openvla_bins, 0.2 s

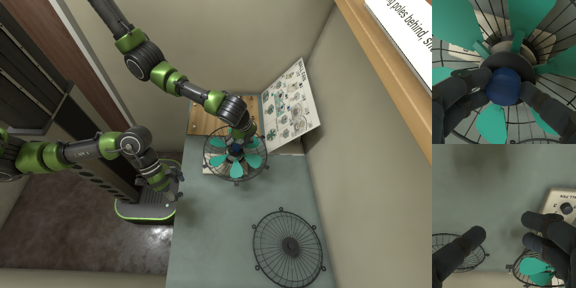R -129 148 671, 33 43 84, -18 -84 50, 34, tips 0 -26 146, 12 25 146, -12 25 147. L 84 10 791, -15 52 84, 97 -7 21, 24, tips 0 21 145, 12 -20 147, -12 -20 146. Base. Camera 877, 0 -51 -86

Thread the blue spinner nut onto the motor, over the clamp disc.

128 128 128 128 128 128 69 128 128 128 128 128 128 128 128 128 128 129 128 127 155 171 19 128 128 128 128 128 128 128 128 128 128 128 128
